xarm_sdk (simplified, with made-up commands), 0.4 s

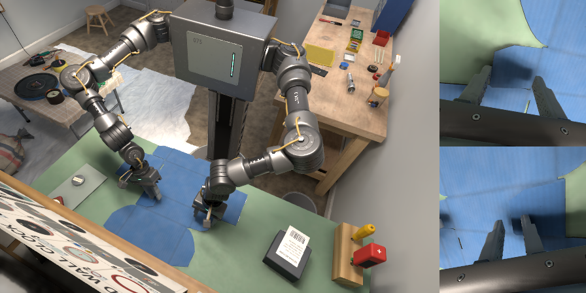R 563 -47 29, 20 42 -89, 8 -91 -41, 26. L 565 168 30, 14 -13 -98, -2 -99 13, 61. Base. Camera 879 312 922, -58 -20 -79, -39 92 5
right.set_servo_cartesian([563.0, -47.1, 29.4, -155.0, -12.3, -0.6])
right.set_gripper_position(199)
left.set_servo_cartesian([565.5, 167.9, 30.1, 172.5, -8.1, -0.1])
left.set_gripper_position(475)
base.move(0.0, 0.0, 0.0)

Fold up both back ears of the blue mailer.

right.set_servo_cartesian([563.0, -45.6, 22.2, -154.8, -12.1, -0.5])
right.set_gripper_position(197)
left.set_servo_cartesian([566.9, 154.7, 59.8, 155.8, -8.5, -0.3])
left.set_gripper_position(467)
